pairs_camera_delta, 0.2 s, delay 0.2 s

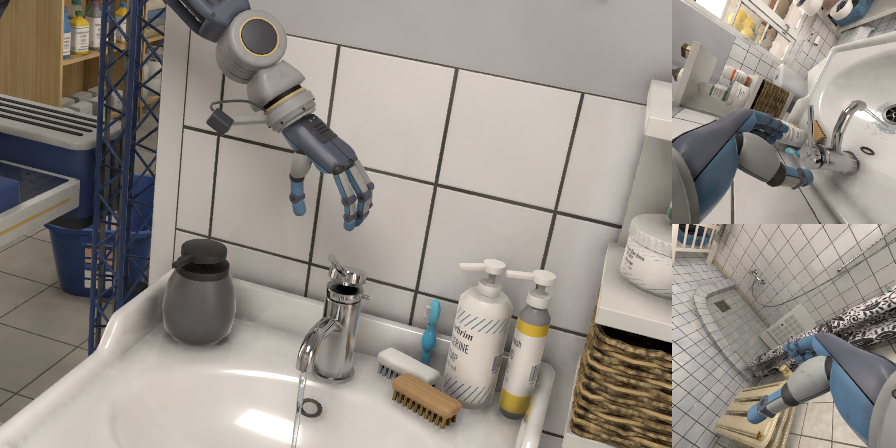R -736 -112 898, -13 92 37, -32 31 -90, 81, tips 13 -10 103, 18 89 104, 3 90 105, -11 90 102. L -13 -13 1123, 2 90 43, -85 -21 48, 59, tips 13 -4 104, 18 -75 106, 3 -75 105, -10 -76 102. Camera 1487, 13 -92 -37

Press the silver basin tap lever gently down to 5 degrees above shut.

R: position x=+0 y=+0 z=+0 | L: position x=-3 y=+5 z=-3 grip=+1 thumb thumb_x=+0 thumb_y=+0 thumb_z=+0 index index_x=+0 index_y=+0 index_z=+0 middle middle_x=+0 middle_y=+0 middle_z=+0 ring ring_x=+0 ring_y=+0 ring_z=+0
